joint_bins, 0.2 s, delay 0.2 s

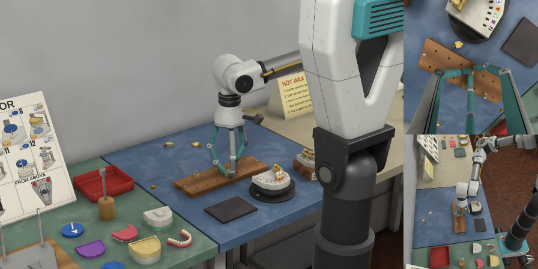R joints 59 34 -92 104 60 -79 -18, 500 -89 29, 0 0 -100, -2 100 0, 7, tips 0 -3 198, 12 6 199, -11 6 199. Torso joints 514. Base. Camera -753 878 869, 74 -52 -42, -58 -82 -1

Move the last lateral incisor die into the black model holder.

133 131 126 134 132 127 111 0 128 128 128 128 128 128 128 128 128 128 128 128 128
